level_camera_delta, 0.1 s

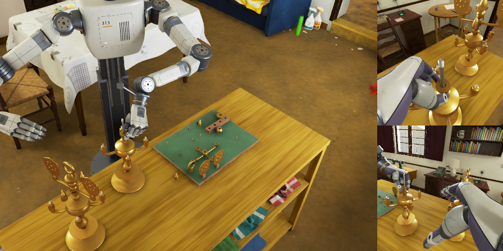R -533 977 1047, 65 72 24, 70 -44 -56, 96, tips 15 -12 123, 21 106 124, 4 106 125, -13 107 122, -28 104 102. L -212 1057 1108, -49 84 -21, -37 2 93, 7, tips 15 -29 124, 16 -56 125, 6 -45 63, -10 -43 56, -22 -42 51. Base. Camera 2156, 3 66 75, 100 -4 0

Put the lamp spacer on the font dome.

R500500500 L500499500500500500493t501495499i501505499m500500501r500500500l500500500 B500500500
